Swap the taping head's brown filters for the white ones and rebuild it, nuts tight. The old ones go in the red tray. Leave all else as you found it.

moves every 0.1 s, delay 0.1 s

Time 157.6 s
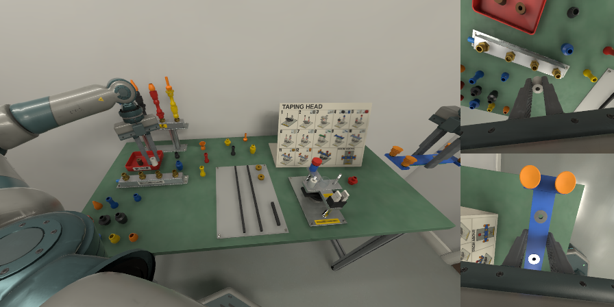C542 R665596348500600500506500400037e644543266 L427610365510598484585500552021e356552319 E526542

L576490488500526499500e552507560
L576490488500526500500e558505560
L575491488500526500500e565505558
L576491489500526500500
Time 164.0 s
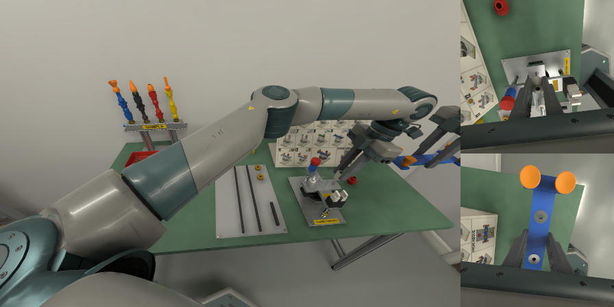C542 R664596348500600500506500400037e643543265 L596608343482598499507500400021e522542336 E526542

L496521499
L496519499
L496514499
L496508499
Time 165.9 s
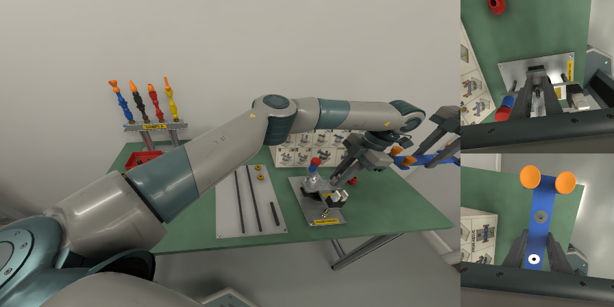C542 R664596348500600500506500400037e643543265 L596616343481598499507500400020e523547336 E526542

L498499499500500500525
hold
hold
hold
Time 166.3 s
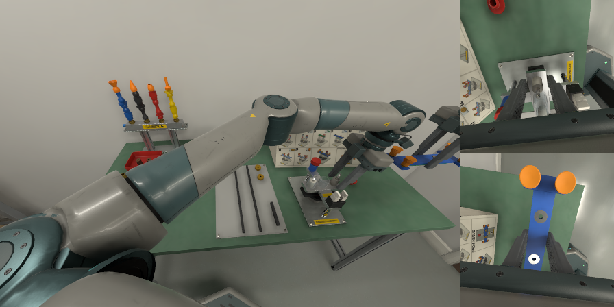C542 R664596347500600500506500400037e643543265 L596616343481598499507500400045e523547336 E526542

L497499499
L492499499500500497500
L485500499501500494500
L475499499501500490500
L468499497501500487500
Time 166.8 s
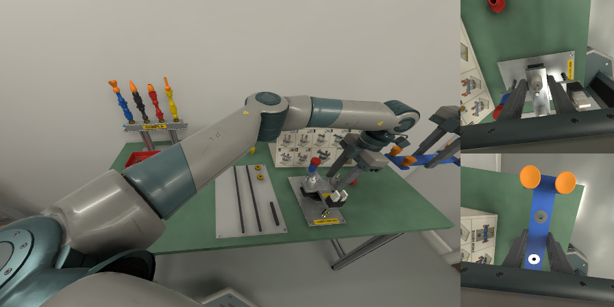C542 R664596348500600500506500400037e643543265 L593617343485599500507501400045e519547340 E526542

L470498497500500488500
L476498496500500490500
L487498496
hold
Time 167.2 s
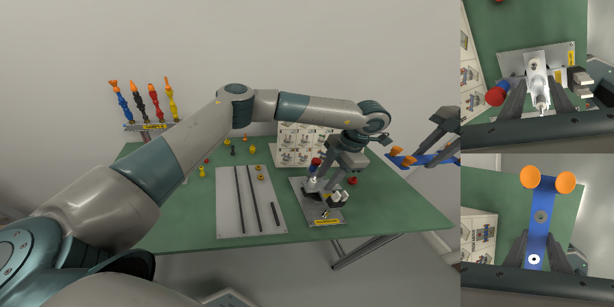C543 R664596347500600500506500400037e644543265 L585616342499600501507501400045e502546353 E526542

L498499499
hold
hold
hold
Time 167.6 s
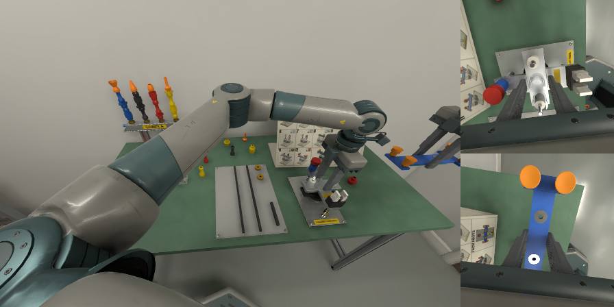C542 R664596347500600500506500400037e643543265 L584616342500600500507501400045e499546354 E526542

hold
L498499499500500499482
hold
hold
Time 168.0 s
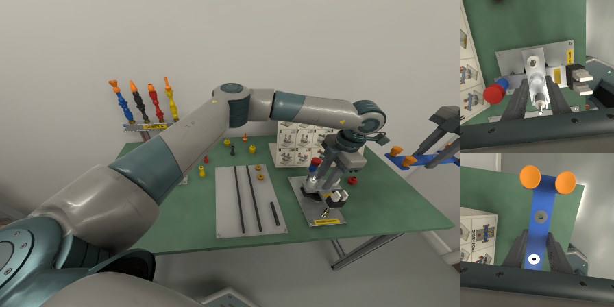C542 R664596347500600500506500400037e643543265 L584616342500600500507500400031e499546355 E526542

L498498499500500500500
L499494499
L499486499500500500494
L499473499
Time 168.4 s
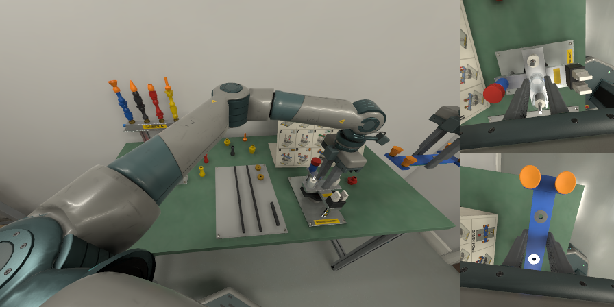C542 R664596347500600500506500400037e643543265 L584616342500600500507500400031e499546355 E526542

L498458499
L500452499
L505457500
L515471500
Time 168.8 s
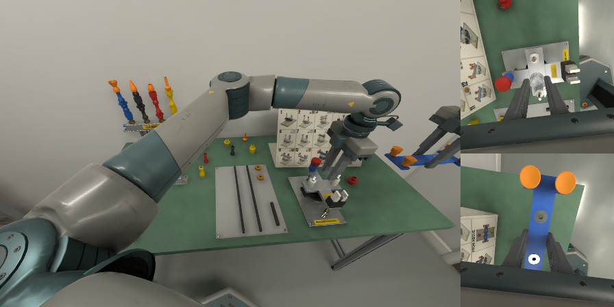C542 R664596347500600500506500400037e644543265 L584602342501600500507500400031e499539354 E526542

L526486502
L530501502
L523515502
L512524501
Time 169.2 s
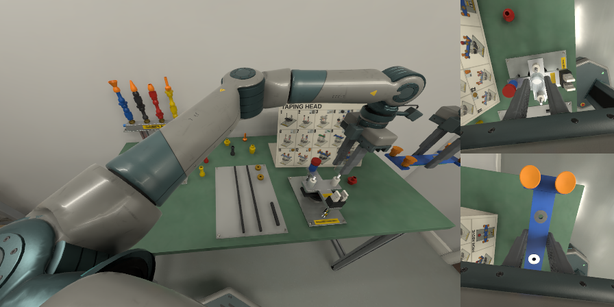C542 R664596347500600500506500400037e643543265 L593598342500600500507500400031e506536349 E526542

L503525500
L499520499
L498511499
hold
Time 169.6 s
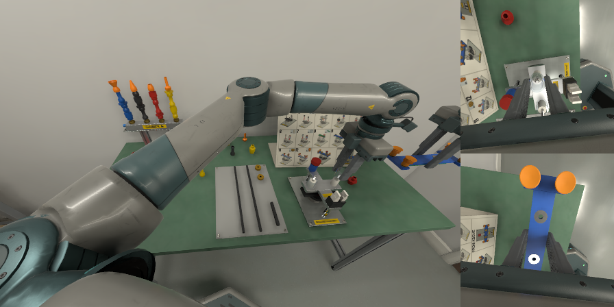C542 R664596347500600500506500400037e643543265 L595606343500600500507500400031e509541347 E526542

hold
hold
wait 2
L499500500
L499501500
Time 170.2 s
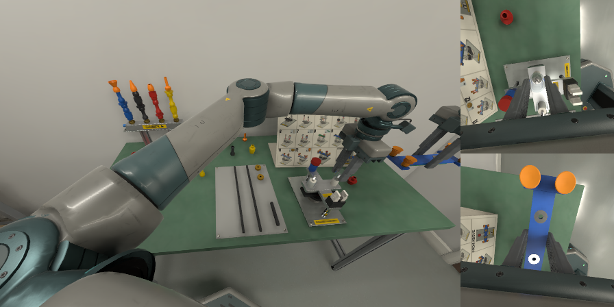C542 R664596347500600500506500400037e643543265 L595607343500600500507500400031e509541348 E526542

L499503499
L499504499
L498505499
L498505499
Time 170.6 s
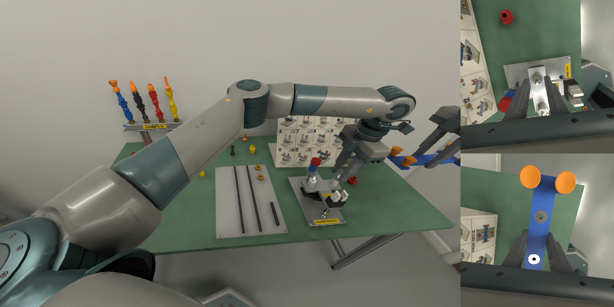C542 R664596347500600500506500400037e643543265 L595608343500600500507500400031e509542348 E526542

L498499499
hold
hold
hold
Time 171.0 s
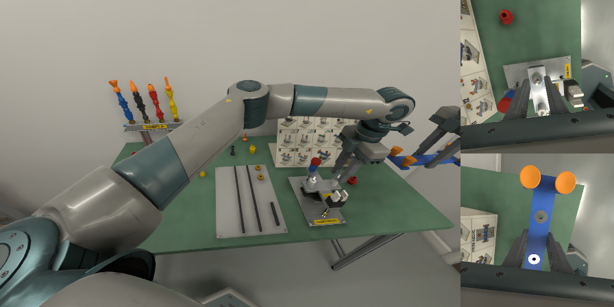C542 R664596348500600500506500400037e643543265 L595609343500600500507500400031e509542348 E526542

hold
hold
hold
L499497500
L499497501
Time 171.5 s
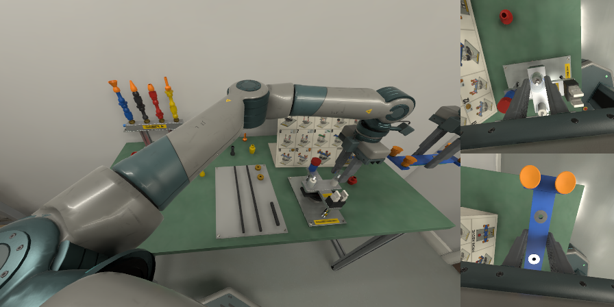C542 R664596347500600500506500400037e643543265 L595609343500600500507500400031e509542348 E526542

hold
L498499500
L498502499
L498504499
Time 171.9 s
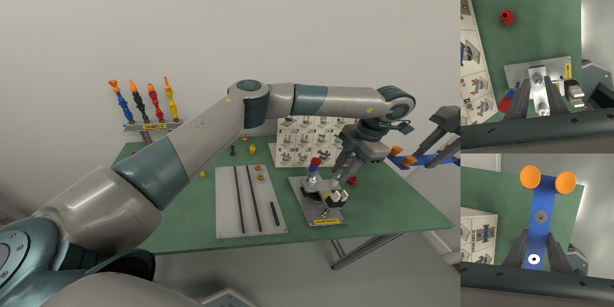C542 R664596347500600500506500400037e643543265 L595608343500600500507500400031e509542347 E526542

L498505499
L498499499
hold
hold
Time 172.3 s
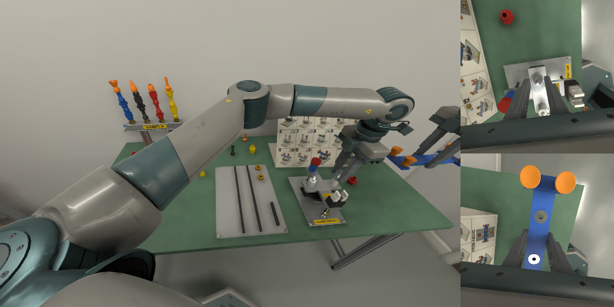C542 R664596348500600500506500400037e644543265 L595609343500600500507500400031e509542348 E526542

hold
hold
hold
L499499499
L500497499
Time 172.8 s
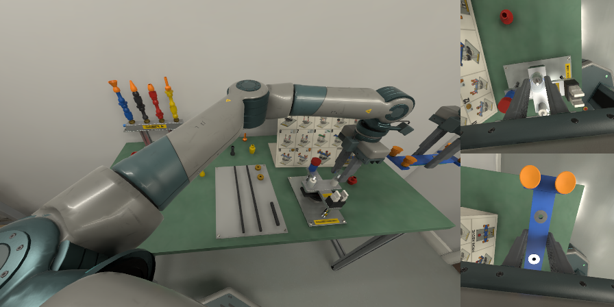C542 R664596347500600500506500400037e643543265 L595609343500600500507500400031e509542348 E526542

hold
hold
L499500499
L499502499
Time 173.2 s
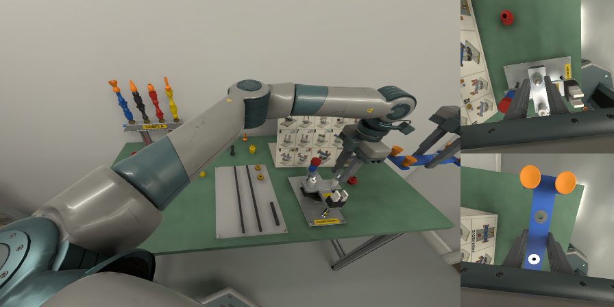C542 R664596347500600500506500400037e643543265 L595608343500600500507500400031e509542347 E526542

L498504499
L498505499
L498499499
hold
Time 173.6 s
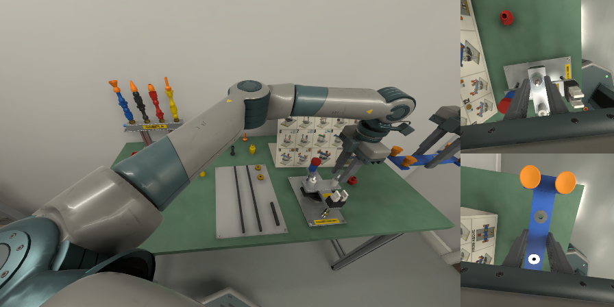C542 R664596348500600500506500400037e644543265 L596609343500600501507500400031e510542347 E526542

hold
hold
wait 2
L498498499
L496497500
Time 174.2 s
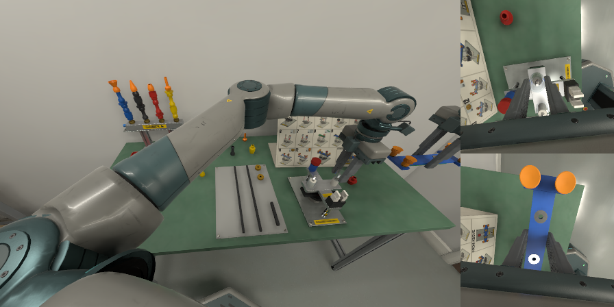C542 R664596347500600500506500400037e643543265 L596609343500600500507500400031e510542347 E526542

L495497500
hold
L497500499
L498503499
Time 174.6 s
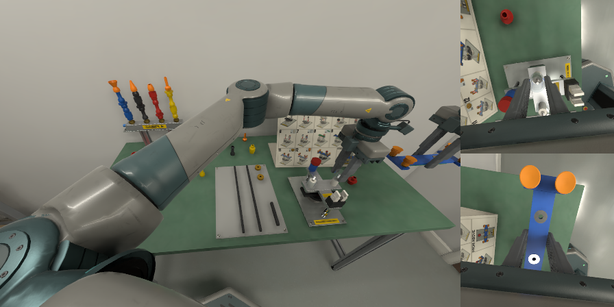C542 R664596347500600500506500400037e643543265 L595608343500600500507500400031e509542348 E526542

L499505499
L499506499
L499505499
L498505499
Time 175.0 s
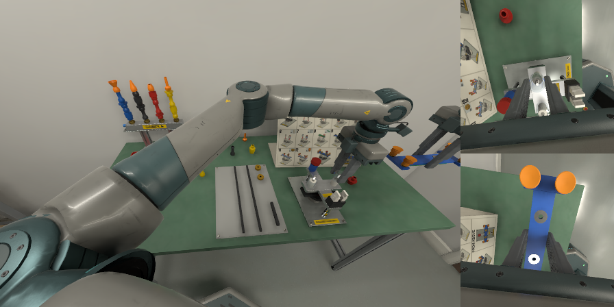C542 R664596347500600500506500400037e643543265 L595610343500600500507500400031e509543348 E526542

L498505499
L498506499
L498506499
L498506499
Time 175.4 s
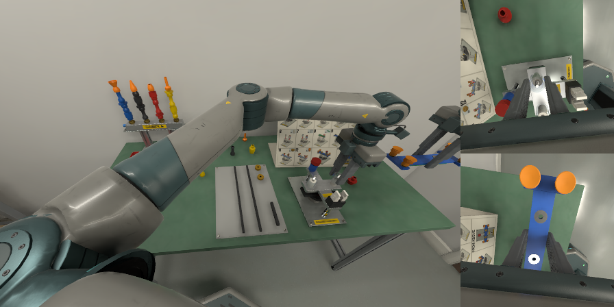C542 R664596347500600500506500400037e643543265 L595612343500600500507500400031e509544348 E526542

L498506500
L498506500
L499505499
L499505499
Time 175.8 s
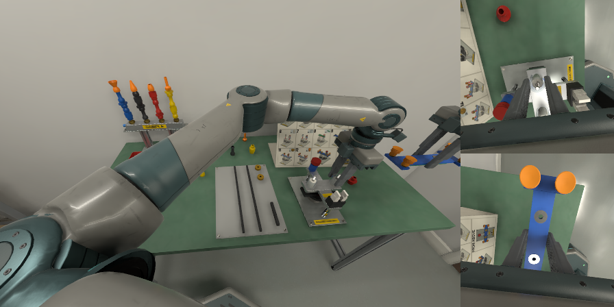C542 R664596347500600500506500400037e643543265 L595615343500600500507500400031e509546348 E526542

L499504499
hold
hold
hold
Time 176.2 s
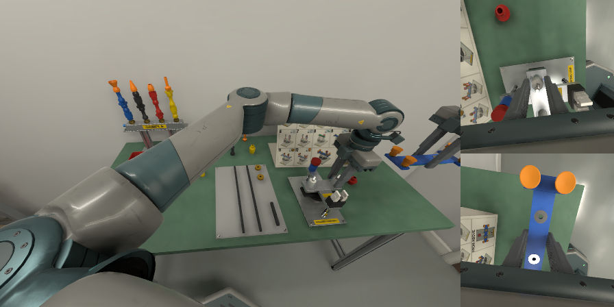C542 R664596347500600500506500400037e643543265 L595616343500600500507500400031e509547348 E526542

hold
L498499499500500500514
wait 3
R497497499 L498497499
R491497498 L498489500
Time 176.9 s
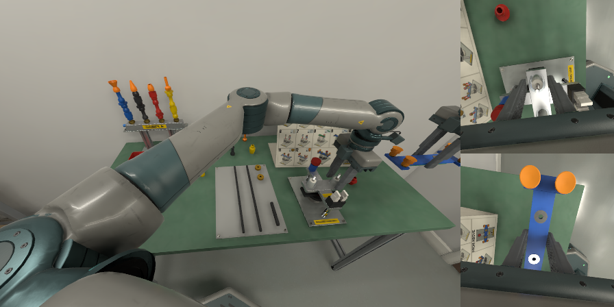C542 R664596347500600500506500400037e643543265 L595617343500600500507500400045e509547348 E526542

R483498497 L498479500
R470498496 L498465500
R458498496 L496457499
R446498495 L486462502500498500500
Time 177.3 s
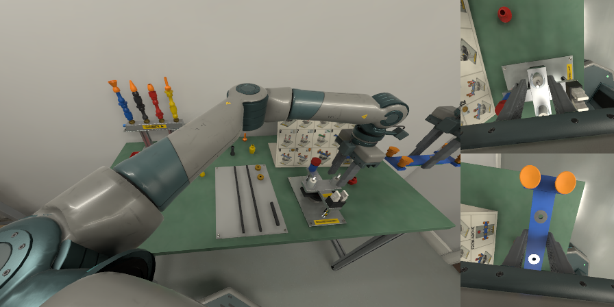C542 R659596347500600500506500400037e644543263 L595611343500600500507500400045e509543348 E526542

R439498494 L474474506500497500500
R434499494e499503502 L457488511500494500500
R432499495e496501507 L445494515500493500500
R432499495e494501510 L437498516499492500500
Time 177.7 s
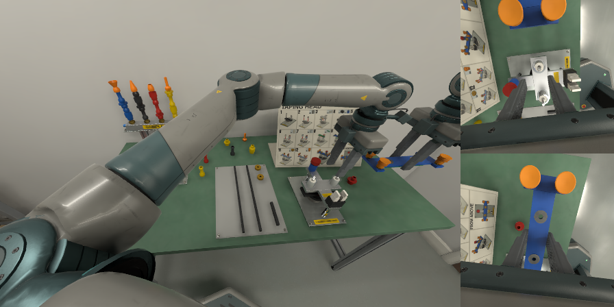C542 R640596346501600501506501400037e646545262 L587601345500600501510501401045e502537352 E526542

R433499495e492503513 L434499516499492500500
R433499494e490503516 L434500517499491501500
R434499494e488502519 L435502518499491501495
R433499494e486502521 L438507522499490501500
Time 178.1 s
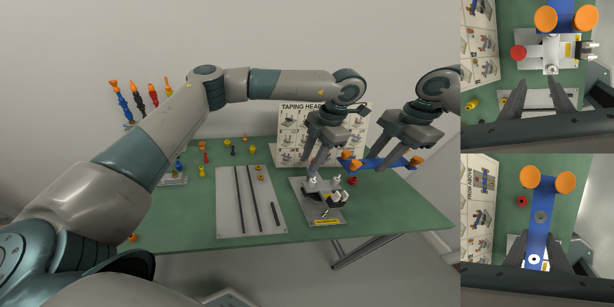C542 R618597344501600501506500400037e644545265 L566600351501600501520500402045e481537362 E526542

R434499494e483501524 L440513525499490501500
R439500494e483500523 L444521528500489501500
R448502495 L449528529500489501500
R461508496 L460538525500491500500
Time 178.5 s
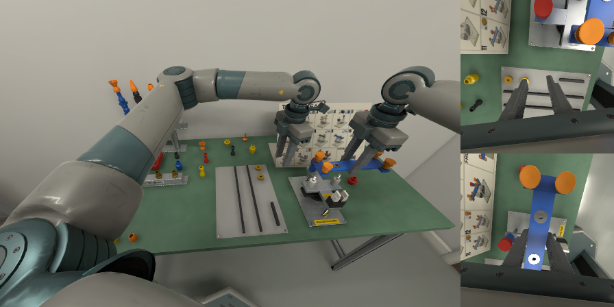C542 R596597343501600500506500400037e640545272 L546604360500600500532500405040e461540367 E526542

R474516497 L471549517500494500500
R487519498 L484557509500497500500
R495516499 L493558503
R499510499 L498548500
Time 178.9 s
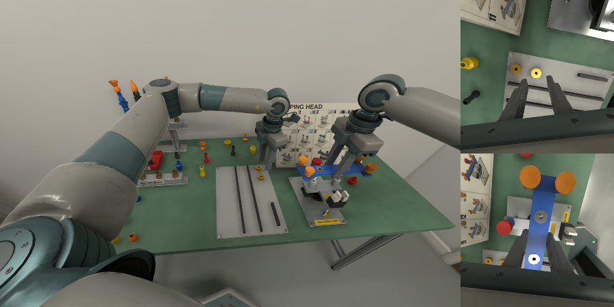C543 R585602342500600500506500400037e637548276 L535620367501600500540500408040e449549369 E526542

L499534499
L500518499
R499498498
hold
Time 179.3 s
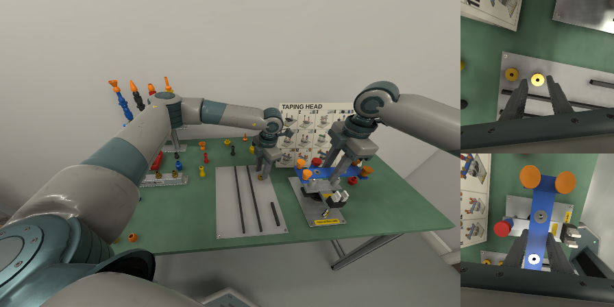C543 R585605342500600500506500400037e637550276 L534635368500600500540500408040e449557368 E526542

hold
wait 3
R501498499 L501499498
hold
hold
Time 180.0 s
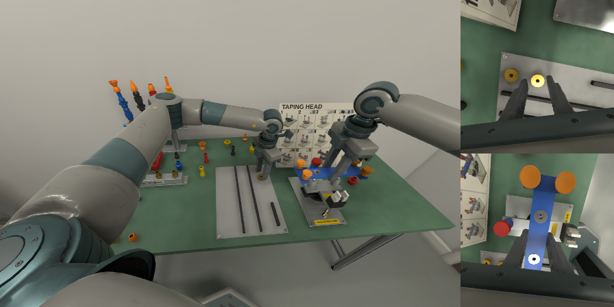C543 R585605342500600500506500400037e637550276 L534635368500600500540500408040e449558368 E526542

hold
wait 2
R499499498
R499501498500499500500
R499502498
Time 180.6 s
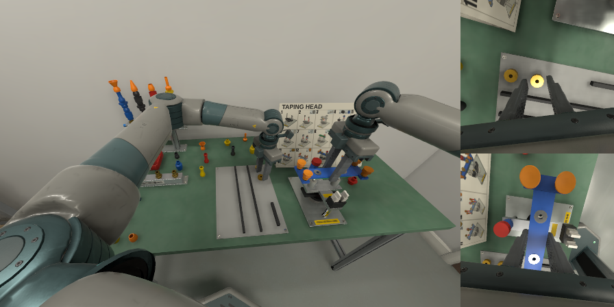C543 R585605342500600500506500400037e637550276 L535635367500600500540500408040e449558368 E526542

R499503499
R499504499
R500505499
R500505499
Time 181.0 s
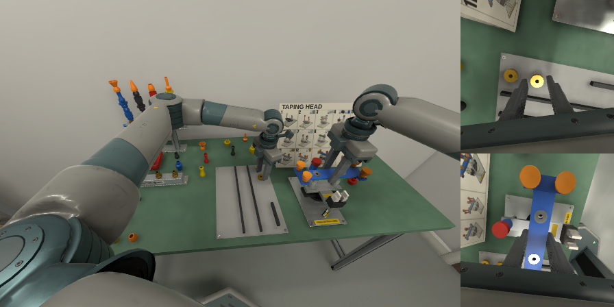C542 R585607342500600500507500400037e637551276 L535635367500600500540500408040e449558368 E526542

R500504499
R499504499
R499504499
R499504499
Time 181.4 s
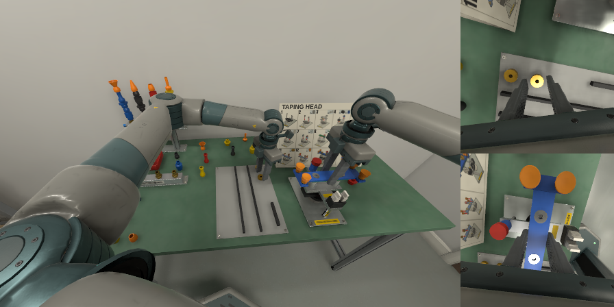C542 R585609342500600500507500400037e637552275 L535635367500600500540500408040e449558369 E526542

R499504499
R499504499
R500504499
R500504499
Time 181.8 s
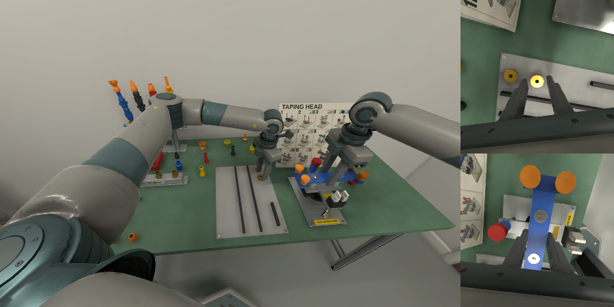C543 R585611342500600500507500400037e637553275 L535635367500600500540500408040e449558368 E526542

R500504499
R499503499
hold
hold
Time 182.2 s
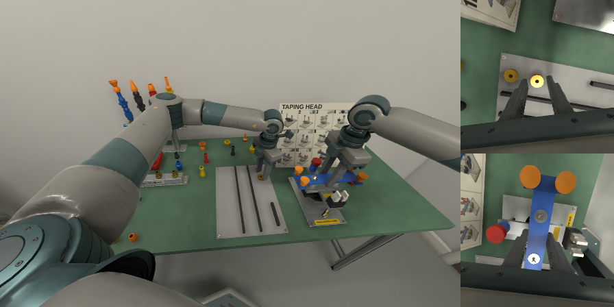C542 R585613342500600500507500400037e637554275 L535635367500600500540500408040e449558369 E526542

L500505500
L499511500
L499515499
L499513499
L499508499
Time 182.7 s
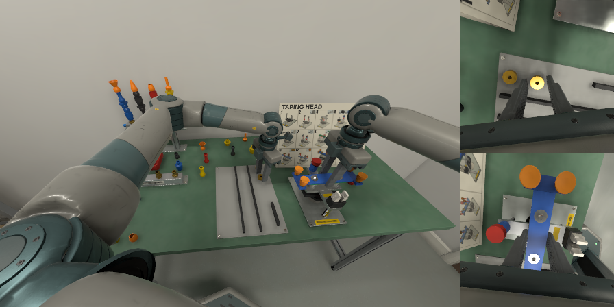C542 R585613342500600500507500400037e637554275 L535638368500600500540500408040e450560368 E526542

hold
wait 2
R499498499
hold
hold
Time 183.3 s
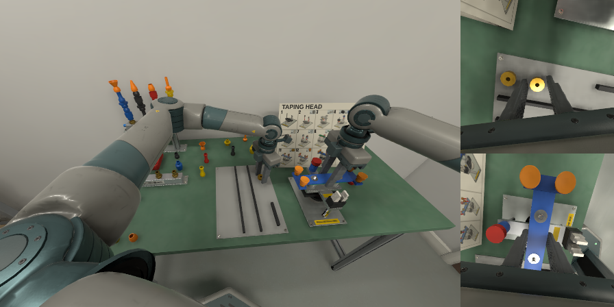C542 R585613342500600500507500400037e637554275 L534641368500600500540500408040e450561368 E526542

hold
R500499499500500500513 L499499499500500501483
hold
hold
hold
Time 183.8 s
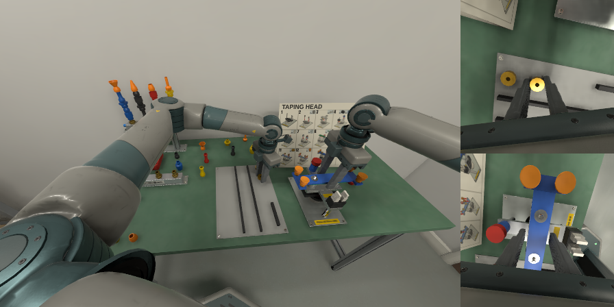C542 R585613342500600500507500400050e637554275 L534641368500600500540500408029e450561368 E526542

R499499499
R499491499 L500491499500500499492
R499481499 L500481499500499499500
R500463499 L500462499501493500500
